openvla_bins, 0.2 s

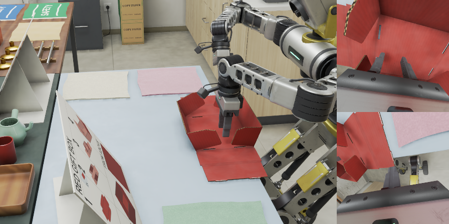R 201 -108 1662, 3 100 1, -5 0 100, 0. L 173 52 1368, -5 88 47, -11 -47 88, 45. Base. Camera 739, -1 -88 -48

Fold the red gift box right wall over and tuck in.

129 146 144 124 122 124 0 128 137 133 128 128 128 105 128 128 128
